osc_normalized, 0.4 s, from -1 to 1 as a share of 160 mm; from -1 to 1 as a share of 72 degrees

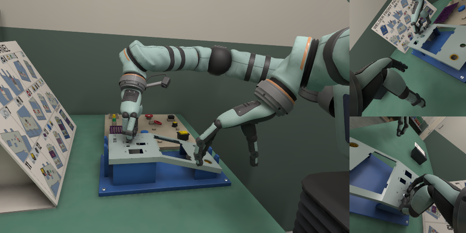R 671 -124 60, 1 0 -100, 21 98 0, 9, tips 15 24 90, 16 55 92, 5 38 53. L 504 57 97, 4 0 -100, -100 7 -4, 81, tips 13 10 103, 17 -88 105, 3 -88 105. Base. Camera 661 447 294, -15 -94 -29, -99 13 7

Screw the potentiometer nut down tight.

[-0.001, 0.000, 0.002, 0.001, -0.001, 0.007, 0.88, 0.000, 0.025, 0.007, 0.000, -0.034, 0.000, 0.000, -0.006, 0.057, -0.003, -0.001, 0.002, 0.000, 0.000, 0.000, -1.00, 0.000, 0.000, 0.000, 0.000, 0.000, 0.000, 0.000, 0.000, 0.000, 0.000, 0.000, 0.000]
